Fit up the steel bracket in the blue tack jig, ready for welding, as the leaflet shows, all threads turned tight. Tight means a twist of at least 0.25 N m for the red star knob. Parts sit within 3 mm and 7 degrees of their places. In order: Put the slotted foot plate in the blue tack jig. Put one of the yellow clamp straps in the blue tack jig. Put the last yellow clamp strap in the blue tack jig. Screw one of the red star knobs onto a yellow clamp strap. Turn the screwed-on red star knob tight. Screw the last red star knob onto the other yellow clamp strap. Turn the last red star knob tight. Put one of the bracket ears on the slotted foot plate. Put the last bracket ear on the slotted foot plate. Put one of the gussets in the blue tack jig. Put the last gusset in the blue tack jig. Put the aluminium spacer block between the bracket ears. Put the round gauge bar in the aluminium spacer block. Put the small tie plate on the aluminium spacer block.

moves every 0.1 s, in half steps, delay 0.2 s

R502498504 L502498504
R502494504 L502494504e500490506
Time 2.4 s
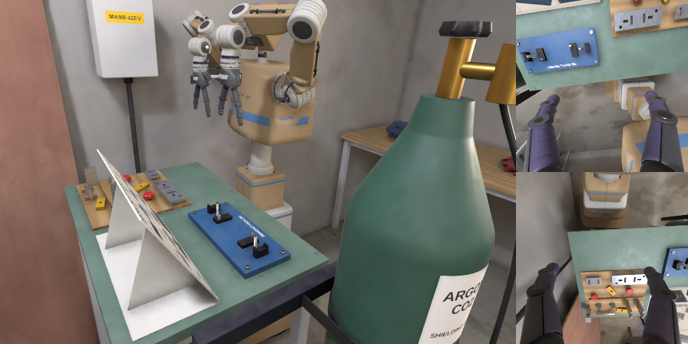C523 R442570569500600500549500413126t500426646i500574647e430491624 L476560504500600500451500587126t500575646i500426647e530488491

R502484504e490498490 L502482504e508470518
R502470504e484492488 L502468504e511450527
R500456503e487482488 L500456503e509442525
R500446503e494472489 L500446503e503446517
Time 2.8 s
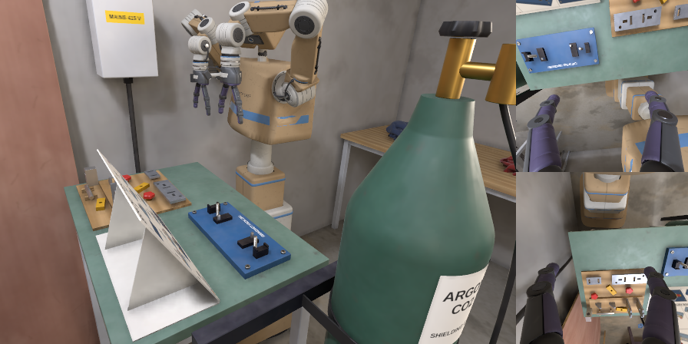C523 R442567570500600500549500413126t500426646i500574647e429490624 L476557504500600500451500587126t500575646i500426647e531485493

R503446503e497470489 L503444503e500452508
R503452503e497468492 L503450503e499456501
R502458504e496470493 L500456503e496460499
R499458504e497468494 L500458503e496460499
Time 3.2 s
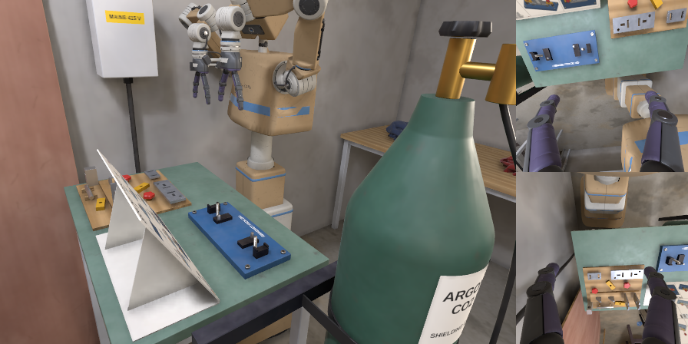C523 R442556569500600500549500413126t500426646i500574647e427484622 L476547504500600500451500587126t500575646i500426647e533473497

R500460503e498466496 L502458504e496460499
R502456504e500460497 L502456504e496458499
R502454504e501458499 L502454504e496458499
R502454504e501458499 L502454504e496458499
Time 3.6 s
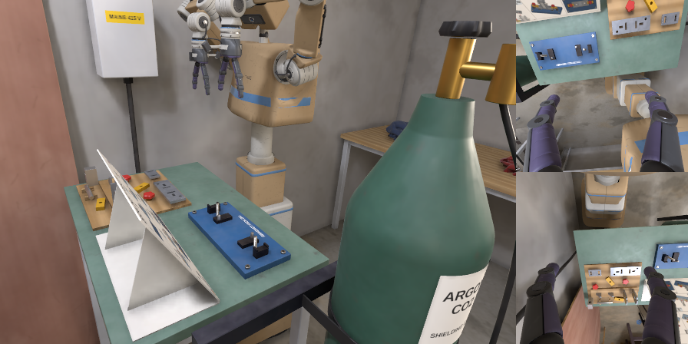C523 R442548569500600500549500413126t500426646i500574647e426477621 L476538504500600500451500587126t500575646i500426647e533464497

R502458504e500460497 L502456504e496458499
R502466504e497464497 L500464503e496462496
R500476503e496474496 L500476503e493472493
R500490503
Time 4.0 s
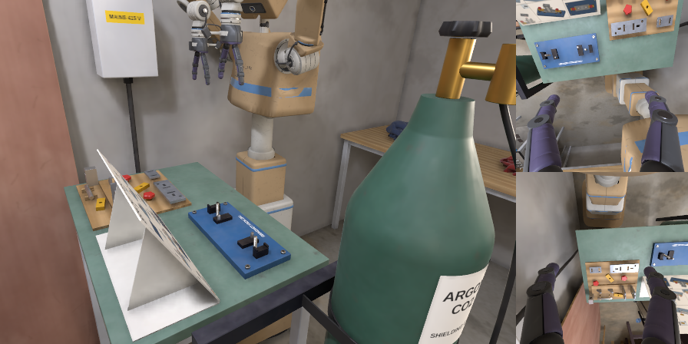C523 R442539570500600500549500413126t500426646i500574647e426468621 L476529504500600500451500587126t500575646i500426647e533455497

hold
hold
hold
hold
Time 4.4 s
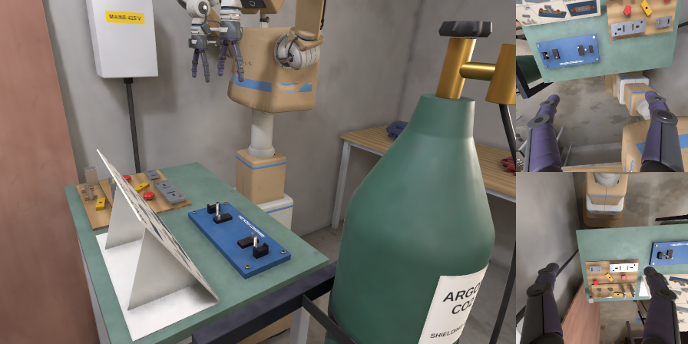C523 R442537569500600500549500413126t500426646i500574647e426465621 L476527504500600500451500587126t500575646i500426647e532451496

B500501501
B502504507
B506510517
B510516527
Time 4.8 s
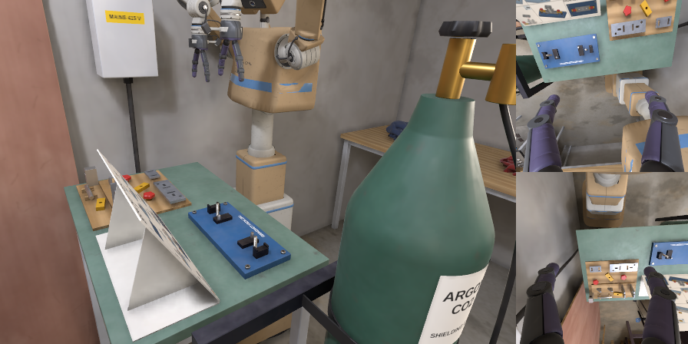C523 R442537569500600500549500413126t500426646i500574647e426465621 L476527504500600500450500587126t500575646i500426647e532451496

B513522537
B515528548
B518534557
B520538563
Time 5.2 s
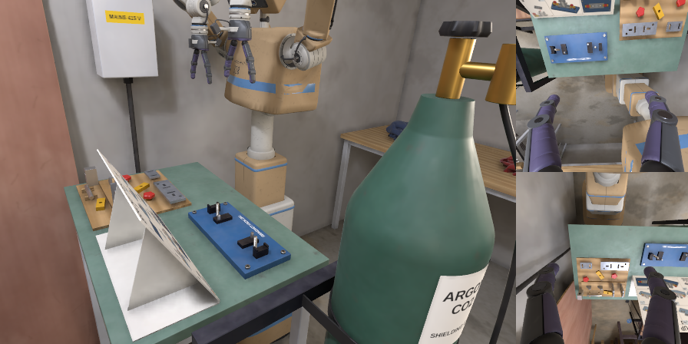C523 R445537555500600500557500418126t500426646i500574647e425465607 L485527493500600500443500582126t500575646i500426647e540451491

B522542570
B524545576
B525548579
B525548579
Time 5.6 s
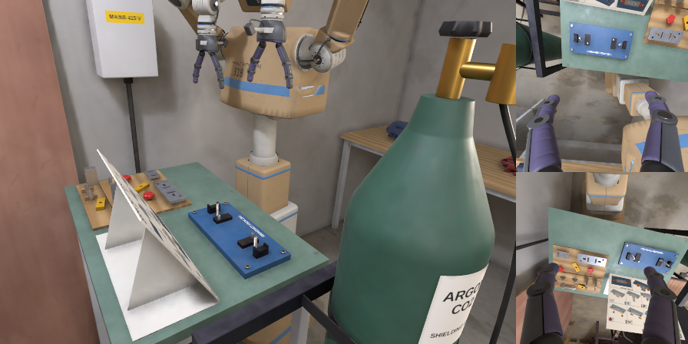C523 R457537525500600500572500431126t500426646i500574647e426465574 L508527472500600500428500569126t500575646i500426647e561451482

B525548580
B524547578
B524547577
B523544572
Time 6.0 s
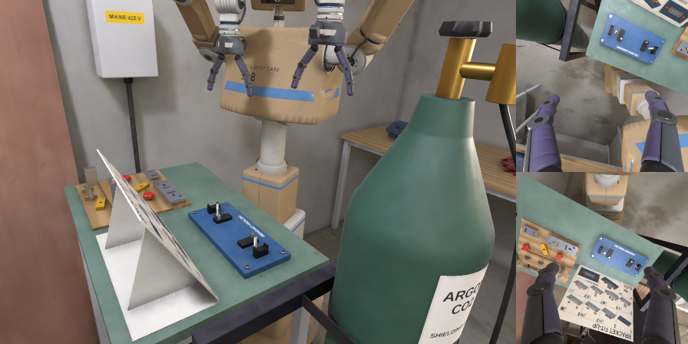C523 R479537492500600500587500450126t500426646i500574647e437464533 L542527453500600500413500550126t500575646i500426647e591451476

B521541568
B518535559
B516530551
B514525542
